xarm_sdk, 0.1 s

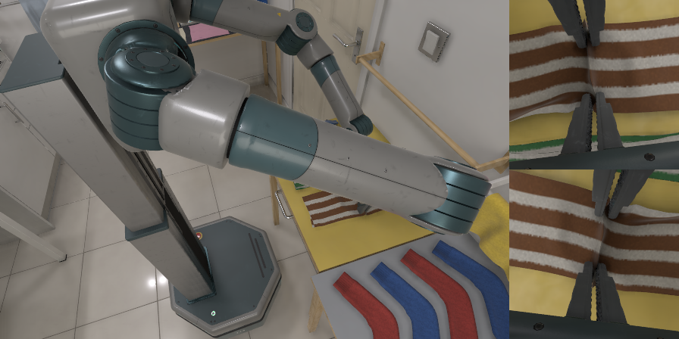R 560 -188 776, 0 18 -98, 100 -1 0, 7. L 565 -96 776, 0 -17 -99, -100 1 0, 7. Base. Camera 132 -585 1641, 12 63 -77, 95 -30 -9
right.set_servo_cartesian([560.0, -188.4, 775.9, -180.0, -10.2, 89.4])
right.set_gripper_position(44)
left.set_servo_cartesian([565.1, -96.2, 775.9, -180.0, -9.7, -90.4])
left.set_gripper_position(49)
base.move(0.0, 0.0, 0.0)

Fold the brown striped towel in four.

right.set_servo_cartesian([560.2, -189.2, 780.1, -179.9, -10.1, 89.4])
right.set_gripper_position(50)
left.set_servo_cartesian([565.3, -95.6, 780.1, -179.9, -9.6, -90.5])
left.set_gripper_position(51)
